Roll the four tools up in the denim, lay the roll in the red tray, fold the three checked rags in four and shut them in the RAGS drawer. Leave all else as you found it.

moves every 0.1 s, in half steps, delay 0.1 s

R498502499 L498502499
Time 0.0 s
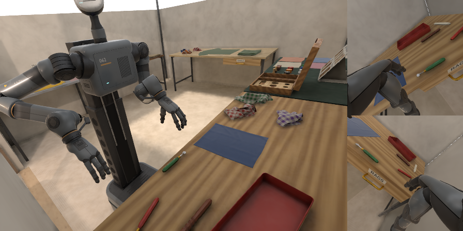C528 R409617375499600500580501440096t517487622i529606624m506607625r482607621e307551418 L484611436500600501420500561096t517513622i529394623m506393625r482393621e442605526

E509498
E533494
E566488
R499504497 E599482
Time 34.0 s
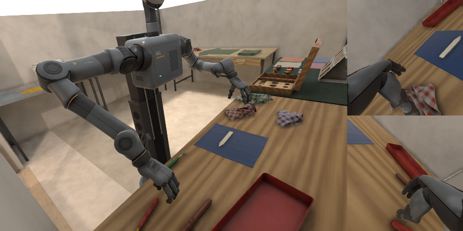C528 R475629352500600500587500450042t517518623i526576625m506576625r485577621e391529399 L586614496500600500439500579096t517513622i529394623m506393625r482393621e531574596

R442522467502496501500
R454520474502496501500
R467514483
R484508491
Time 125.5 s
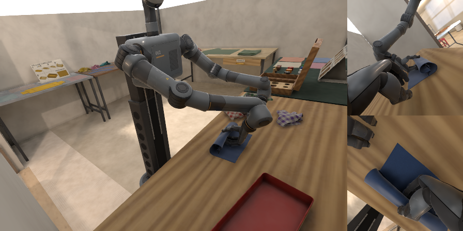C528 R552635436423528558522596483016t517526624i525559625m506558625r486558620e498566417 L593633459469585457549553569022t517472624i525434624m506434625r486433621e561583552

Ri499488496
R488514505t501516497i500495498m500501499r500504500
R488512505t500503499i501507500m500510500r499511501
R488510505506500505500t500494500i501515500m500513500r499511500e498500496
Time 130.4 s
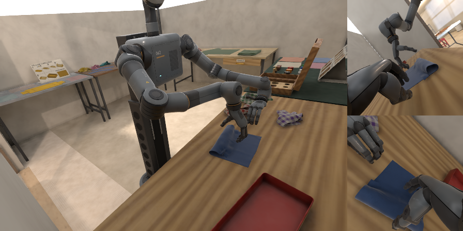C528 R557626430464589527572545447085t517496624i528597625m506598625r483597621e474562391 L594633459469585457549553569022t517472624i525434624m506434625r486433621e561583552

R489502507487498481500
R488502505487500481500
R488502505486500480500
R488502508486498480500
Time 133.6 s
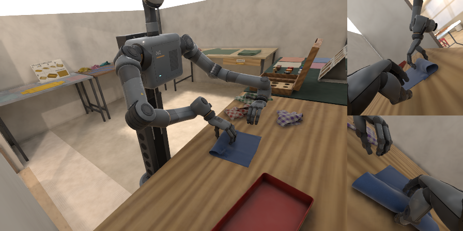C528 R551640433512599491581485443058t516508624i527585625m506581625r484580621e460574393 L593633459469585457549553569022t517472624i525434624m506434625r486433621e561583552

Rt500503500i500496500m500495500r500495500
Rt500504500i500496500m500495500r500495500
Rt500505500i500495500m500494500r500495500
Ri500495500m500494500r500495500
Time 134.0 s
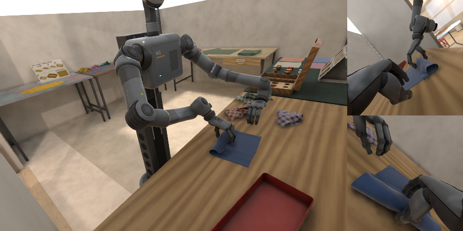C528 R551640433513599491581484443050t517511624i527580625m506576625r485574621e460574393 L594633459469585457549553569022t517472624i525434624m506434625r486433621e561583552

Rt500505500i499494500m500494500r500495500
Rt500505500i499494500m500494500r500495500
Rt500505500i499494500m500494500r500495500
Rt500505500i499494500m500493499r500495500
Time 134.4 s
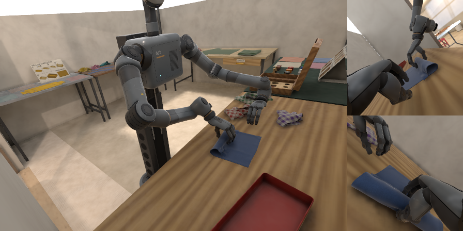C528 R551640433513599491581484443040t517515624i526572625m506571625r486568621e460574393 L594633459469585457549553569022t517472624i525434624m506434625r486433621e561583552

Rt500506500i499493500m500493499r500495500
Rt500502500i499493500m500498499r500495500
Ri499492499r501494500
Rt500506499i500495499m500497499
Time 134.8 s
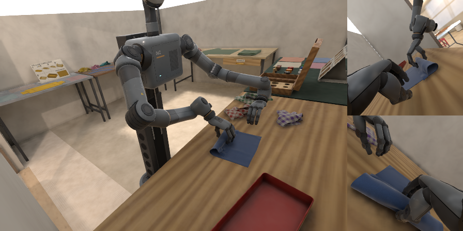C528 R551640433513599490581484443039t517513624i525568626m506568625r486564622e460574393 L594633459469585457549553569022t517472624i525434624m506434625r486433621e561583552

Rt501511499i499494498m500496499
Rt501515498i499492498m500496499r500496499
Rt501516498i499491498m500496499
Rt501516498
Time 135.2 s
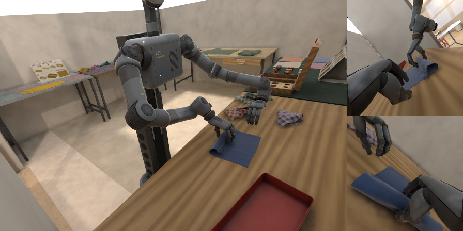C528 R551639433513599490581484443037t517514624i525567625m506567625r486562622e460574393 L594633459469585457549553569022t517472624i525434624m506434625r486433621e561583552

hold
R497510500502500501500t501509499i499493498
R497512500
Rt501509499i499493498m500496499
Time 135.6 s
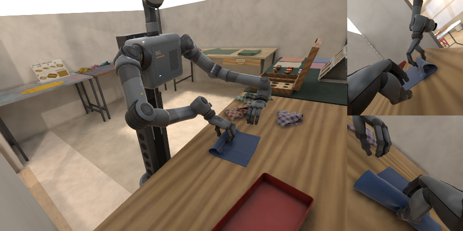C528 R552639433513599491581484443030t517519623i525566625m506566625r486562622e460574393 L593633459469585457549553569022t517472624i525434624m506434625r486433621e561583552

Rt501510499i499492498
Rt501511498
Rt501512498i499491498m500496499
hold
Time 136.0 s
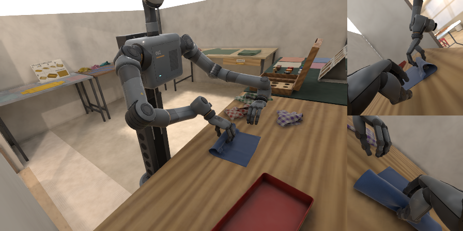C528 R552639433513599491581484443030t517520623i525566625m506565625r486562622e460574393 L593633459469585457549553569022t517472624i525434624m506434625r486433621e561583552

hold
Rm500495499
hold
hold
R498512499503500505500t501513498i499490497r500496499
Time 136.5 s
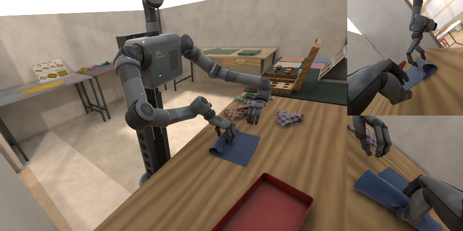C528 R552639433513599491581484443029t517520623i525565625m506565625r486562622e460574393 L593633459469585457549553569022t517472624i525434624m506434625r486433621e561583552

R500510497507502511500t501516497i499489497m500494498
R501508496513502516500t501517497
R501506496514502520500i499489497m500494498r500496499
R504506495516502521500
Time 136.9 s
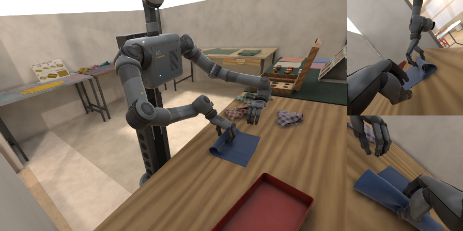C528 R552638433507600495581491442026t517521623i525564625m506564624r486560622e461573392 L594633459469585457549553569022t517472624i525434624m506434625r486433621e561583552

R504504495516502521500t502517497i499489497
R504502495516500521500i499489497
R504500498515500523500i499489497m500495499e521482494
R504502498515500523500t501513497i499490497m500495499r500497499
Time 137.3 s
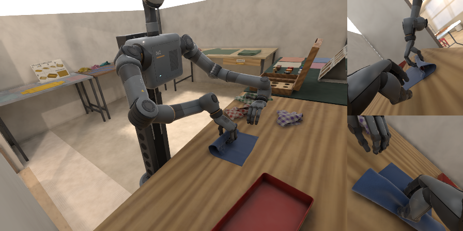C528 R552638432492599506580510442018t517526623i525561624m506562624r486559621e463570392 L594633459469585457549553569022t517472624i525434624m506434625r486433621e561583552

R505502497514500520500m500495499
R505502494514500520500t501513497i499490497m500495499
R504500495514500520500
R505500497514500520500i499490497m500495499
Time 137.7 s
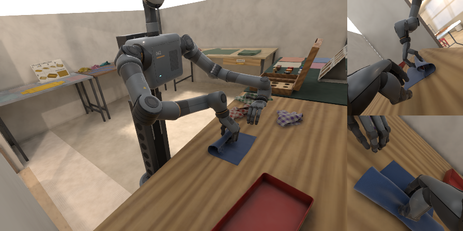C528 R553638432476596517577529444016t517527623i525559624m506559624r487557621e468567391 L594633459469585457549553569022t517472624i525434624m506434625r486433621e561583552

R505500497514500520500t501515496i499490497
R504500498514500520500i499489497m500494498
R504500498514500520500
R503500500514500520500
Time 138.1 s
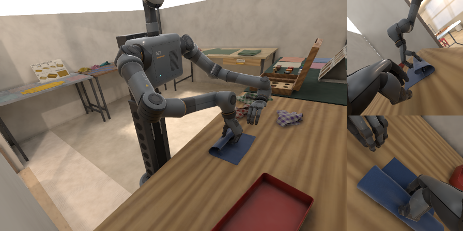C528 R553638432462588527571547448015t517527623i525559625m506559625r487557621e472566392 L594633459469585457549553569022t517472624i525434624m506434625r486433621e561583552

R501500498514500520500i499489496e525488508
R501500498514500520500t502516496
R501500498514500520500
R500500500514500520500
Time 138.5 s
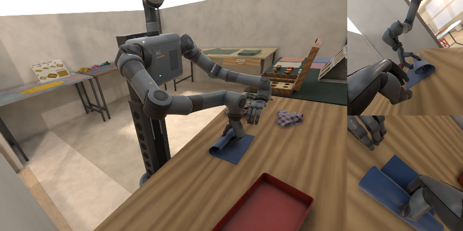C528 R553637432449578537563563454015t517527623i525558625m506559625r487557621e478564394 L594633459469585457549553569022t517472624i525434624m506434625r486433621e561582552

R499500502514500520500m500493498
R499500502514500520500
R497500500514500520500
R499500502514500520500i499488496
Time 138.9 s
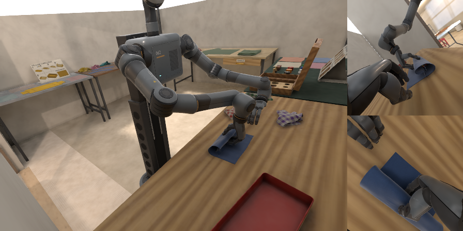C528 R553636432440566544553575461015t517527623i525558625m506559625r487557621e483564398 L594633459469585457549553569022t517472624i525434624m506434625r486433621e561583552

R499502502514500520500
R497502503514500520500
R495502503514498520500
R495502503514498520500
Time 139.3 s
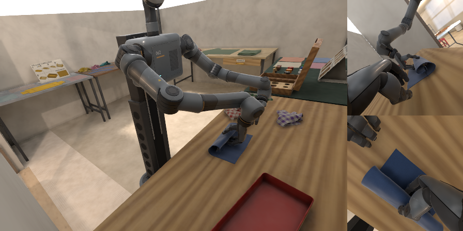C528 R552635433430549552539587471015t517527623i524558625m506559625r487557621e489564403 L594633459469585457549553569022t517472624i525434624m506434625r486433621e561583552

R495502503514500520500t502517496
R493502505514500520500
R493502505514500520500
R493502505510500516500m500493497
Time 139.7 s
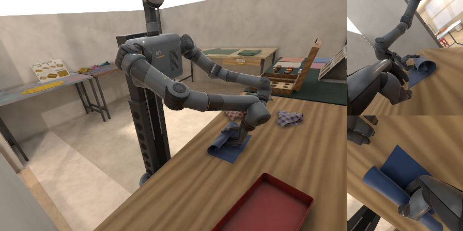C528 R551635434423532556526595481015t517527623i525558625m506559625r487557621e496564411 L594633459469585457549553569022t517472624i525434624m506434625r486433621e561583552

R496502505507500511500
R497502503505500507500
hold
hold
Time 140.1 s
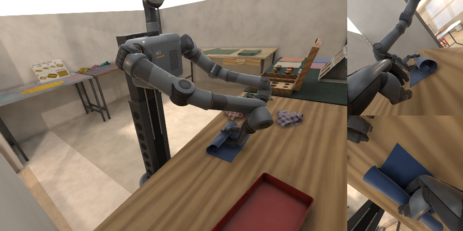C528 R550634435421521558517598488015t517527623i525558625m506559625r487557621e501564418 L594633459469585457549553569022t517472624i525434624m506434625r486433621e561583552

hold
hold
L497498503501494498500t500504500i500497500m500497500r500497500
L494496508501486498500t500509500i501491500m500491500r499491500
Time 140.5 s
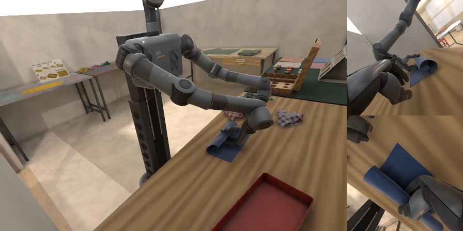C528 R550634435421521558517598488015t517527623i525558625m506559625r487557621e501564418 L594633459470585457549553570022t517472624i525434624m506434625r486433621e561583552

L490492512504478498500t500514500i501486500m500486500r499488500
L486488514505472497500t500517500i502484500m500484500r499486500
Ri499488496 L484486516505470497500t500518500i502483500m500483500r499484500
L483486514504468498500t500518500i502483500m500483500r498482500
